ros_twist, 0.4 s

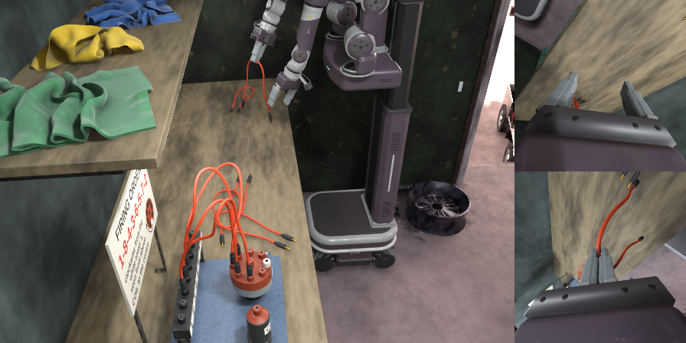R 446 -10 1117, 44 29 -85, -68 -51 -52, 6. L 358 154 997, 40 -7 -92, 75 60 28, 80. Base. Camera 427 1784 1831, 2 -81 -58, -100 2 -6

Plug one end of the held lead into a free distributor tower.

right_twist: {linear: {x: 0.003, y: 0.006, z: -0.029}, angular: {x: 0.01, y: 0.04, z: 0.00}}
right_gripper: {position: 0.000}
left_twist: {linear: {x: -0.022, y: -0.075, z: -0.060}, angular: {x: -0.62, y: -0.06, z: 0.17}}
left_gripper: {position: 0.080}
cmd_vel: {linear: {x: 0.000, y: 0.000}, angular: {z: 0.000}}
